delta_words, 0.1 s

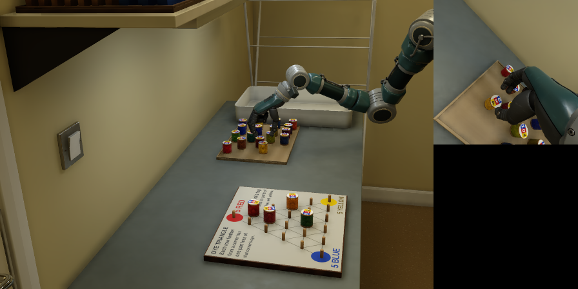R 141 624 1683, -5 100 1, -100 -5 6, 39, tips 15 20 125, 24 74 126, 7 73 125, -10 40 66, -21 39 60. Base. Camera 708, -1 37 93, 100 4 0

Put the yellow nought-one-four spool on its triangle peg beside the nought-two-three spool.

R down 4 open 1t500499500i500500500m500500500r500500500l500500500 B500500500
